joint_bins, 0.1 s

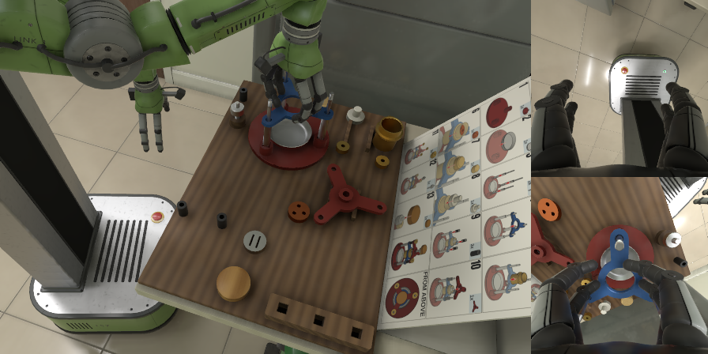R joints -20 8 48 51 126 139 15, 532 -36 988, -2 -2 -100, -66 75 -1, 34, tips 18 -37 143, 18 13 140, -18 37 147, -18 -39 147. L joints -16 -32 5 92 158 78 -96, 208 161 696, 0 0 -100, 0 -100 0, 126, tips 18 74 147, 18 -74 147, -18 -74 147, -18 74 147. Torso joints 830. Base. Camera 442 -597 1526, 6 58 -81, 100 -2 6

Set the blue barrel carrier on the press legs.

128 128 128 128 128 128 128 247 128 126 128 128 135 127 128 134 127 128 125 127 128 128 128 128 128 128 128 255 128 128 128 128 128 128 128 128 128 128 128 128 128 128 128 128
